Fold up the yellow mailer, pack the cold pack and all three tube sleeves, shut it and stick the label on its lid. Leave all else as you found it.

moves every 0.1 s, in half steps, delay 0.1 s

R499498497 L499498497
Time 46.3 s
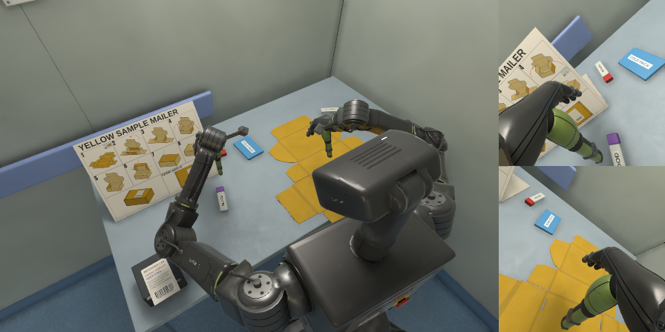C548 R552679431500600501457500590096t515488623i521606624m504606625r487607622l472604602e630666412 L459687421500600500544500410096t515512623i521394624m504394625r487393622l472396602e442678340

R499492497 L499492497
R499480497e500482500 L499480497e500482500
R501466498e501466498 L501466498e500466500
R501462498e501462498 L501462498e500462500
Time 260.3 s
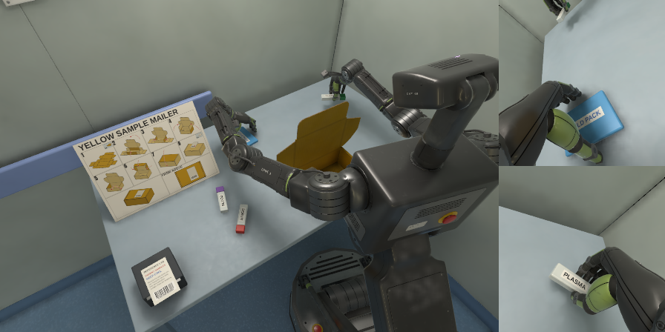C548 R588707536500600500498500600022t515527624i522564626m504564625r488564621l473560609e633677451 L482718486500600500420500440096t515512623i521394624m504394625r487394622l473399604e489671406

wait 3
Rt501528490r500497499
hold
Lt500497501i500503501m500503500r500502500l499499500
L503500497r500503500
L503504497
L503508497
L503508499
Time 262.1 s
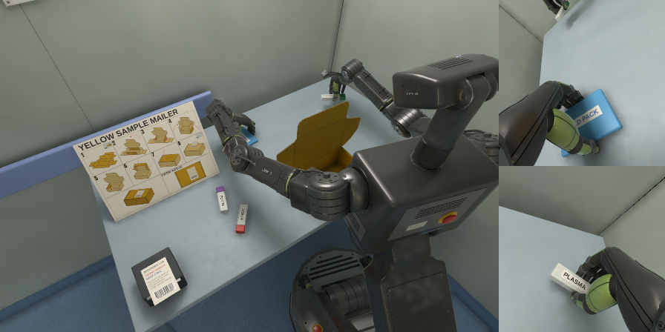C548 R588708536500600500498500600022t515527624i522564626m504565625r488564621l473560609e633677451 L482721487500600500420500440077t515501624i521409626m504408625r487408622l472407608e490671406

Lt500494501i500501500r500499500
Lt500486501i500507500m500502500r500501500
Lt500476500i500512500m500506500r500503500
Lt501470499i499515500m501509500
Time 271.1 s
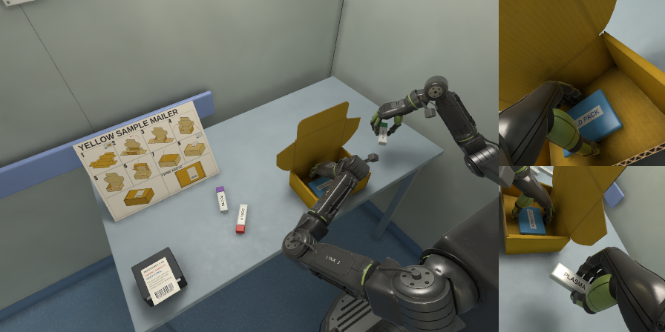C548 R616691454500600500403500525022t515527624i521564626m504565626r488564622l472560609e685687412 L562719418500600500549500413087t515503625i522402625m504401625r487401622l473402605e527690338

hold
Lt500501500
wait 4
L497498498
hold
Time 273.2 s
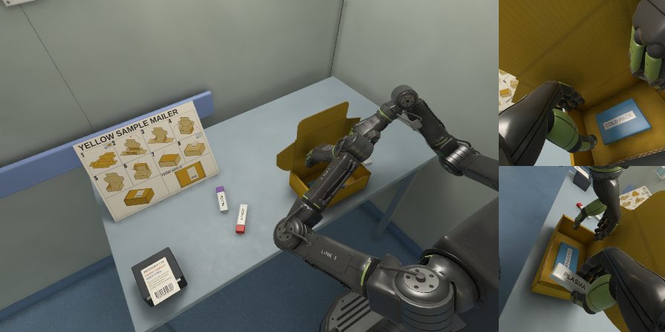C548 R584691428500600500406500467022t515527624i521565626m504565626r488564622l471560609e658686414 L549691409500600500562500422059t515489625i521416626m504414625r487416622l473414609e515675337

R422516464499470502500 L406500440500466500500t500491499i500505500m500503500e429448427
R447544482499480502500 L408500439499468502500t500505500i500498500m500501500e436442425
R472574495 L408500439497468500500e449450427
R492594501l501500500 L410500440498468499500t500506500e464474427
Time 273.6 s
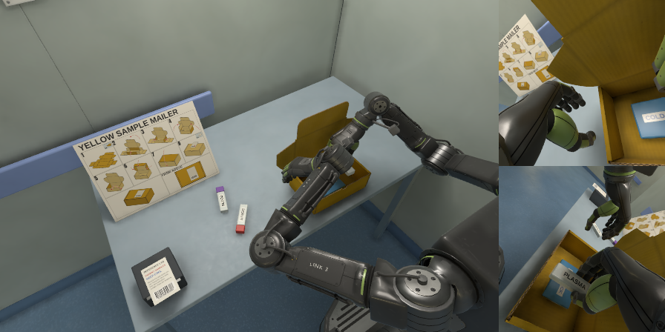C548 R570698422501600500413500450022t515527624i521565626m504565626r488564622l471560609e649687411 L528692396499600501579501439053t515486625i521419626m504417625r487416622l473414609e502664321

R499592502 L412500441500468500500e474490430
R502564501502502501500 L408502446499468502500e481494437
R502530501 L405506457499466502500e485494445
R502512501 L403512477500466500500
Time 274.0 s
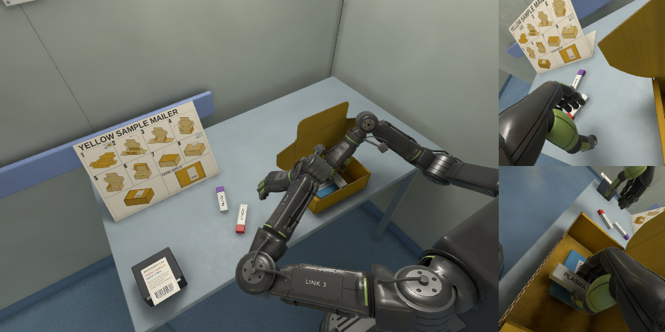C548 R569715422500600500413500451022t515527624i521565626m504565626r488564622l472560609e651693408 L508693384500600500592500460058t515490624i521417626m504417625r487416622l473414609e497662306

R503510500t500521494i499487496m500495498r500498499 L402520496500468500500
R503506500t500507498i500496499m500498499r500499500 L407532507499470502500
Rt500499500i500501500m500501500r500501500l500501500 L419542510499472502500
Rt500497500i500503500m500503500r500503500l500504500 L448564507502482501500
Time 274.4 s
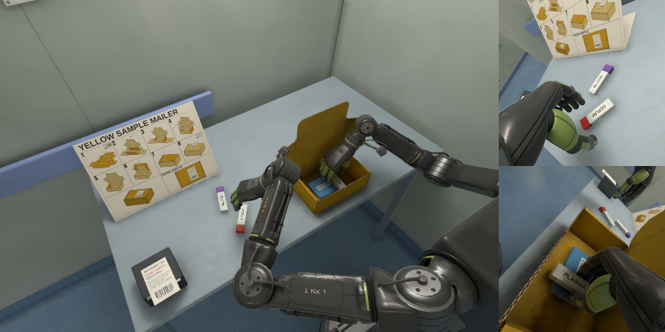C548 R569717422500600500413500451024t515526624i521565626m504565626r488565622l472560609e652694407 L487699383500600500598500482058t515490624i521417626m504417625r487416622l473414609e497664305

Rt500496500i500505500m500505500r500505500l500506500 L475578504
Rt500495500i500507500m500506500r500506500l499512500 L494554501
Rt500497500i500504500m500504500l500510500 L502518501
Rt500499500
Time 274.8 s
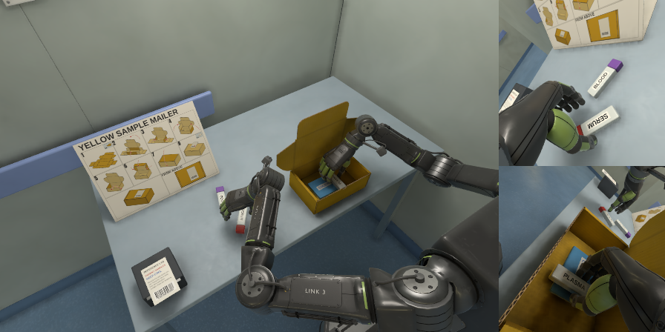C548 R569717422500600500413500451035t515521624i521572626m504571626r488571622l472570610e652694407 L481711384500600500599500488058t515490624i521417626m504417625r487416622l473414609e498668304

Rt500501500
hold
Ri500499500
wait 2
L504496501
L506496502
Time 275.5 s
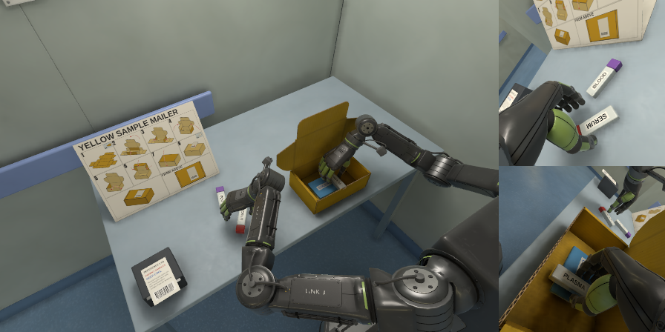C548 R569717422500600500413500451035t515522624i521571626m504572626r488572622l473574609e652694407 L481711384500600501599500488058t515490624i521417626m504417625r487416622l473414609e498668304

hold
L503496500
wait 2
R503462500 L502514497500498500500t500495500i500505500m500505500r500505500l500506500e500500503
R504424498 L503532495500496500500
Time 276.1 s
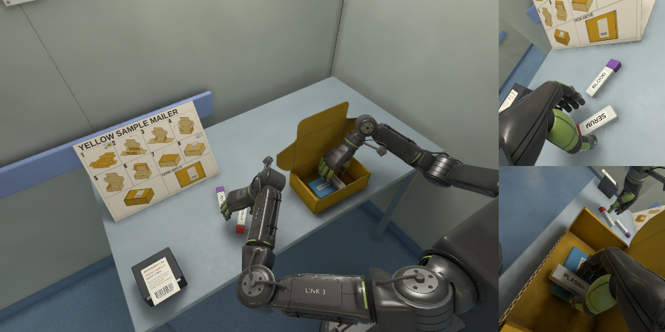C548 R569716422500600500413500451035t515522624i521571626m504572626r488572622l473574609e651693408 L482711385500600501599500488058t515490624i521417626m504417625r487416622l473414609e498668305

R508404496 L505540494499494502500t500499500i500501500m500501500r500504500
R516406492 L505536494t500493500i500503500m500502500r500506500l500505500
R525424496499510502500 L503522495500498500500t500496500i500505500m500505500l500506500
R535448503500522503500 Lt500489500i500512500m500512500r500512500l500513500
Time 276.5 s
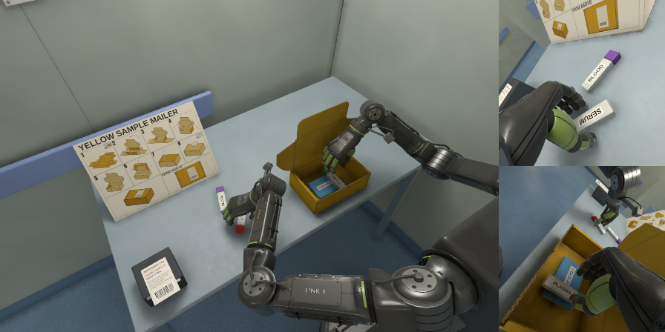C548 R571697421500600500412500452035t515522624i521571626m504572626r488572622l473574609e650686412 L482720383499600500600501491047t515483625i521422626m504421625r487424622l473422609e499671304

R543472511499530504500 L503498500t500489500i500513500m500512500r500512500l500513500
R549486518499534504500 Lt500489500i500512500m500512500r500508500l500505500
R552494520499536504500 Lt500496500m500505500r500505500l500503500
R553496518501536506500e551526490 Lt500497499i500504499m500501500r500501499l500504500
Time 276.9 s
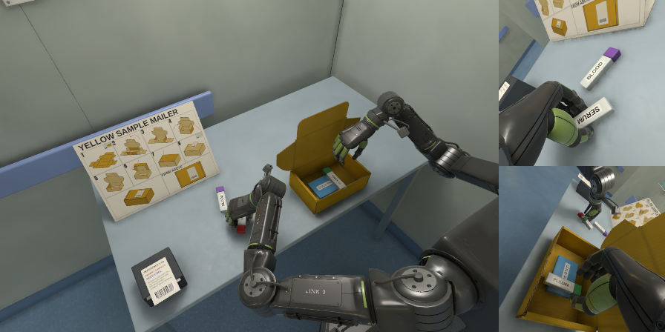C548 R580691424496600501404497473035t515522624i521571626m504572626r488572622l473574609e661689412 L482720383500600500600500491025t515475625i521435626m504435626r487435622l473434609e499671304

R552496520501536506500 Lt501485495i500508497m500502498r500502499
R552496520499538504500 L503492500t502474491i500513495m500505497r500503499
R552496520499538504500 L501462498t503470489i499516494m500507497
R553496518501536506500 L501438498t502472490
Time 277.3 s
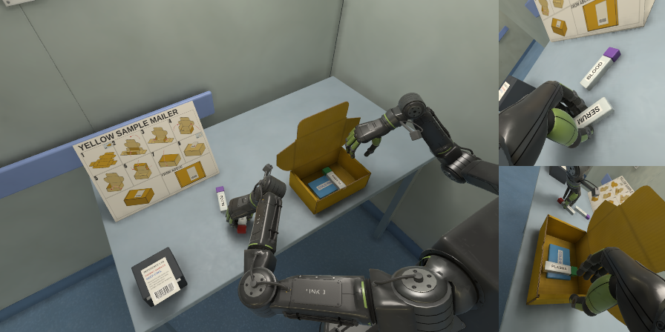C548 R590691429493600503400493501035t515522624i521571626m504572626r488572622l473574609e672694409 L482719383500600500600500491023t516473624i521435626m504435625r487436622l473438609e499670304

R553496518501536506500 L502450501i499517494r501504499l500501500
R552496520501536506500 L503480500i500518494
R552496520501536506500
R552494517499536504500
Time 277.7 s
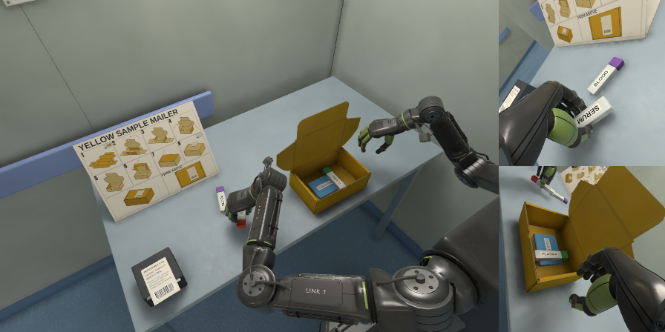C548 R601690434489599506405488528035t515522624i521571626m504572626r488572622l473574609e683696406 L482711383500600500600500491022t516472624i521435626m504435625r488436622l473439609e498668305

R547494509499536504500
R543492499501536506500
R539488484501536506500e517514480
R533484472499534504500e509512484
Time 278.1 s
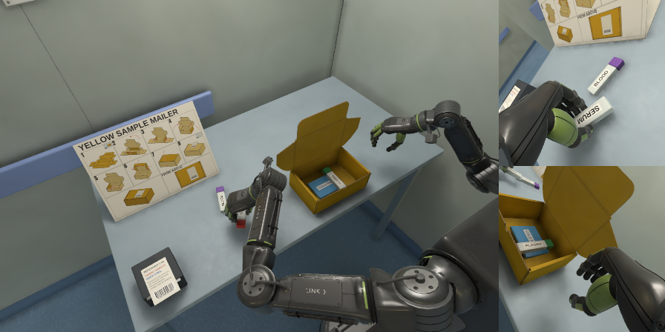C548 R611689435487599510416484553035t515522624i521571626m504572626r488572622l473574609e689698402 L482711383500600500600500491022t516472624i521435626m504435625r488436622l473439609e498668305

R518488478500522503500
hold
R501500498
hold
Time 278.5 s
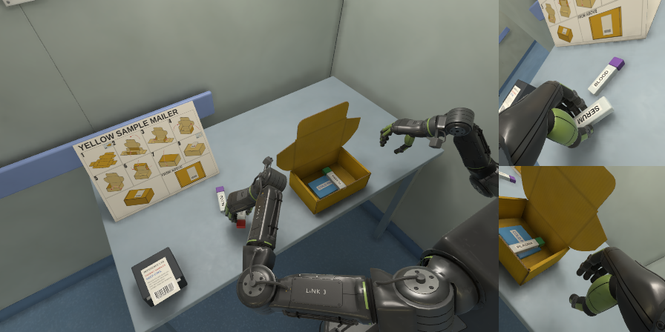C548 R614687432486598512425482563035t515522624i521571626m504572626r488572622l473574609e690699401 L482711383500600500600500491022t516472624i521435626m504435625r488436622l473439609e499668305

hold
hold
R500498497
hold
hold
